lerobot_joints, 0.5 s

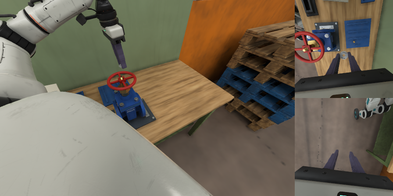R joints -8 125 1 71 126 -93 9, 382 -588 1128, 0 0 -100, 40 92 0, 45. L joints 127 81 -104 104 100 -104 7, 397 441 1068, 10 -2 -100, 29 96 1, 33. Torso joints 359. Base. Head 40 49. Camera 130 51 1325, 50 43 -75, 64 -76 0
{"right_j1.pos": -8.5, "right_j2.pos": 125.3, "right_j3.pos": 0.6, "right_j4.pos": 71.0, "right_j5.pos": 125.9, "right_j6.pos": -92.9, "right_j7.pos": 8.6, "right_grip.pos": 35, "left_j1.pos": 126.5, "left_j2.pos": 80.9, "left_j3.pos": -104.1, "left_j4.pos": 104.1, "left_j5.pos": 99.8, "left_j6.pos": -104.4, "left_j7.pos": 6.8, "left_grip.pos": 26, "t1.pos": 359.2, "forward.pos": 0.0, "left.pos": 0.0, "turn_left.pos": 0.0, "pan.pos": 40.1, "tilt.pos": 48.7}

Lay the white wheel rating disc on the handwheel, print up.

{"right_j1.pos": -8.4, "right_j2.pos": 125.2, "right_j3.pos": 0.6, "right_j4.pos": 71.0, "right_j5.pos": 125.9, "right_j6.pos": -92.9, "right_j7.pos": 8.6, "right_grip.pos": 35, "left_j1.pos": 133.8, "left_j2.pos": 70.7, "left_j3.pos": -98.9, "left_j4.pos": 106.6, "left_j5.pos": 113.6, "left_j6.pos": -115.4, "left_j7.pos": 23.0, "left_grip.pos": 25, "t1.pos": 359.6, "forward.pos": 0.0, "left.pos": 0.0, "turn_left.pos": 0.0, "pan.pos": 40.1, "tilt.pos": 48.7}
